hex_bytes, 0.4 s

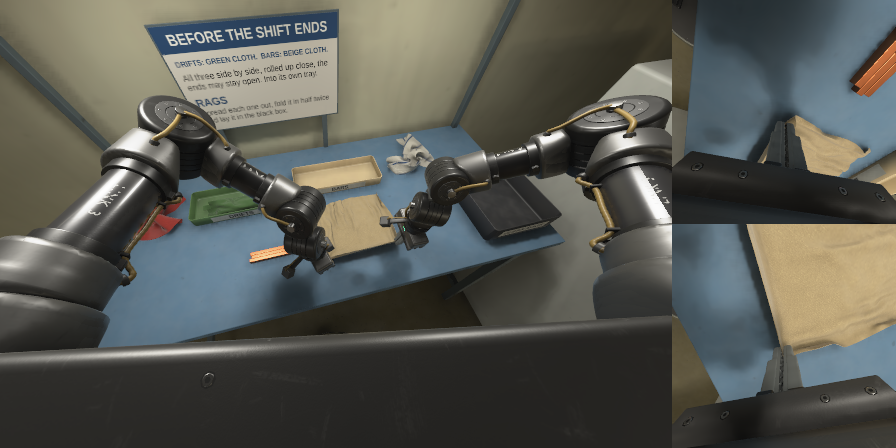R 200 626 339, -9 99 14, -23 -16 96, 2. L -38 628 280, 14 96 23, -50 -13 86, 1. Base. Head -3 57. Camera 669, 0 84 54, 100 0 0

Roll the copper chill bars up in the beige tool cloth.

7F06A488088E7C1802FFF8706B3865845889801FFF800800800800800
